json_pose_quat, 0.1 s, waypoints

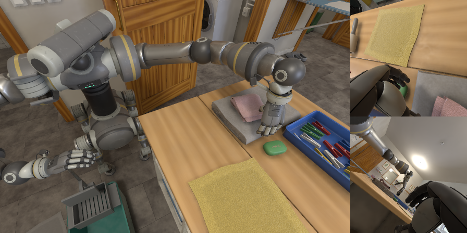R 600 -76 26, 19 78 -60, 14 59 80, 45, tips 12 11 104, 18 68 105, 3 68 105, -11 69 102, -23 70 92. L 764 507 105, -35 35 -87, -70 51 49, 68, tips 12 1 105, 18 -80 105, 3 -80 105, -11 -81 103, -23 -80 90. Camera 982 64 563, -60 30 -74, 44 90 0
{"right": {"position": [0.600, -0.076, 0.026], "rotation": [0.054, 0.106, 0.889, 0.443], "gripper": 0.045, "thumb": [0.012, 0.011, 0.104], "index": [0.018, 0.068, 0.105], "middle": [0.003, 0.068, 0.105], "ring": [-0.011, 0.069, 0.102], "little": [-0.023, 0.070, 0.092]}, "left": {"position": [0.764, 0.507, 0.105], "rotation": [0.082, 0.428, -0.866, -0.244], "gripper": 0.068, "thumb": [0.012, 0.001, 0.105], "index": [0.018, -0.080, 0.105], "middle": [0.003, -0.080, 0.105], "ring": [-0.011, -0.081, 0.103], "little": [-0.023, -0.080, 0.090]}}

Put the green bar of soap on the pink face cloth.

{"right": {"position": [0.599, -0.076, 0.026], "thumb": [0.012, 0.012, 0.104], "index": [0.018, 0.067, 0.105], "ring": [-0.011, 0.068, 0.102], "little": [-0.023, 0.069, 0.092]}, "left": {"position": [0.783, 0.515, 0.108], "rotation": [0.044, 0.487, -0.855, -0.171], "gripper": 0.069, "thumb": [0.012, 0.002, 0.105], "little": [-0.023, -0.081, 0.090]}}
